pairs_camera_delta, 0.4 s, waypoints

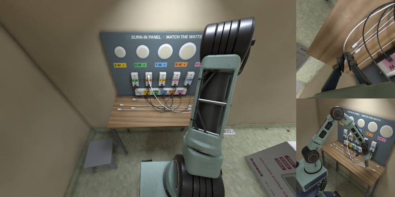R 394 59 776, 15 51 84, -84 -38 38, 11. Base. Camera 683, 0 -69 -72

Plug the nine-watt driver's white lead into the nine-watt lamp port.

position x=-13 y=+19 z=-67 rotation rx=-2.9 ry=-11.9 rz=-8.8 grip=-11 | base forward=+0 left=+0 turn_left=+0.0
